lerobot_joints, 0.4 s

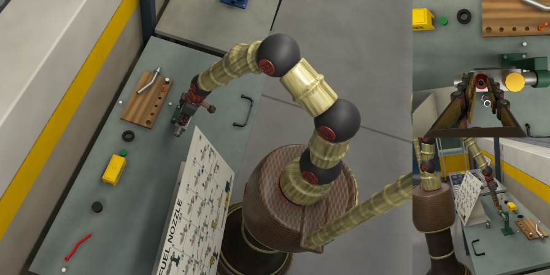R joints 28 12 49 93 21 15 -43, 525 -228 224, 23 -1 -97, -8 -100 -1, 22. Torso joints 424. Base. Camera 374 526 1556, 2 -46 -89, -97 -23 9
{"j1.pos": 27.6, "j2.pos": 11.7, "j3.pos": 49.0, "j4.pos": 92.8, "j5.pos": 21.2, "j6.pos": 15.4, "j7.pos": -43.1, "grip.pos": 17, "t1.pos": 424.3, "forward.pos": 0.0, "left.pos": 0.0, "turn_left.pos": 0.0}

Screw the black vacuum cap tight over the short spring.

{"j1.pos": 21.3, "j2.pos": 12.1, "j3.pos": 45.4, "j4.pos": 92.4, "j5.pos": 10.7, "j6.pos": 19.9, "j7.pos": -45.8, "grip.pos": 42, "t1.pos": 424.4, "forward.pos": 0.0, "left.pos": 0.2, "turn_left.pos": 0.0}
